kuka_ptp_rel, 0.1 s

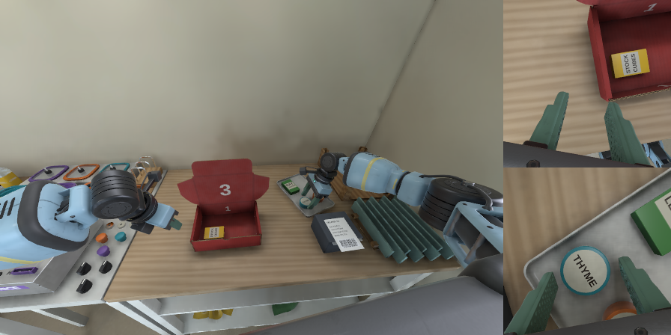R joints 80 47 -86 66 98 -69 -71, 542 -349 894, 3 27 -96, 100 -9 0, 66. L joints 82 47 -76 121 66 -83 44, 435 160 1020, 30 -16 -94, -47 -88 0, 40. Torso joints 511. Base. Camera 106 -17 1449, 78 -15 -61, -19 -98 0

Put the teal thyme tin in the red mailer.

R: PTP_REL {A1 -0.13, A2 -0.12, A3 0.00, A4 -0.05, A5 -0.07, A6 0.15, A7 0.05}
